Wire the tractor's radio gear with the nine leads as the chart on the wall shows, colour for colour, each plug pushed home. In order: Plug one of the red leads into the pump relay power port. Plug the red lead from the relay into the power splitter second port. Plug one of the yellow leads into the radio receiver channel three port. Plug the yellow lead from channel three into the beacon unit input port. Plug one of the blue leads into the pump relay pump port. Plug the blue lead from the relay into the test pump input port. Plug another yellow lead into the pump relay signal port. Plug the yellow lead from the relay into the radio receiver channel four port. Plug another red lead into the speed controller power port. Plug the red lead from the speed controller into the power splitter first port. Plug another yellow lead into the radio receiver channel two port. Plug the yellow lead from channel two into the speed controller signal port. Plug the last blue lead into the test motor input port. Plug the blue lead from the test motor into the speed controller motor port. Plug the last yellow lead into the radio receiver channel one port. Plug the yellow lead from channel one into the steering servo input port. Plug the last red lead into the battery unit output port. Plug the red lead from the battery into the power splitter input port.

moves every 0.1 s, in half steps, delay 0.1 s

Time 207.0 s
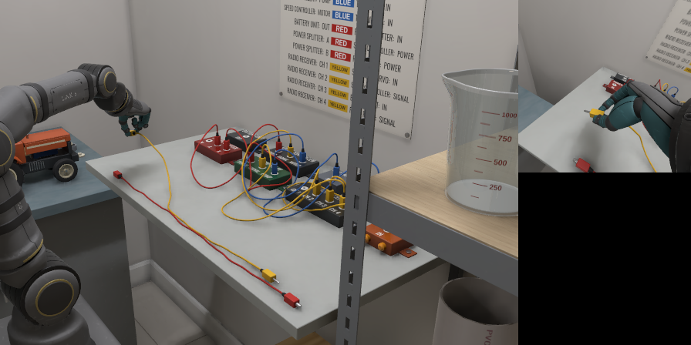C522 R430595550478591535577494564001t513530604i513550605m506537556e394567443

R616458396468492469500t501513495i502487495m500500498
R618472395468492469500t501514494i502486494m500500498
R621486397466492467500t502514495m500501498
R624494400466492467500
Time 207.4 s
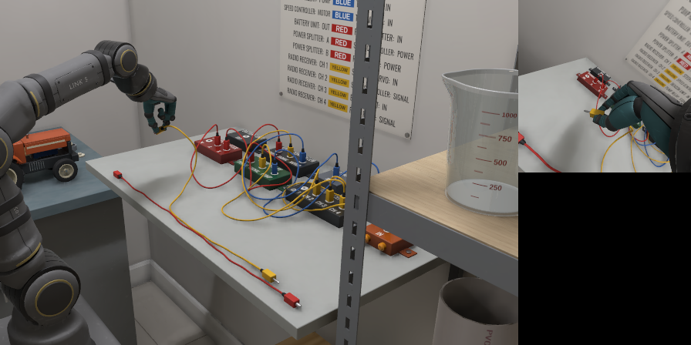C522 R451589532494598517572492569001t513530604i513549605m506537553e394567441

R626500404468492469500
R626500408469492468500
R632502416469492468500
R636502426469492468500
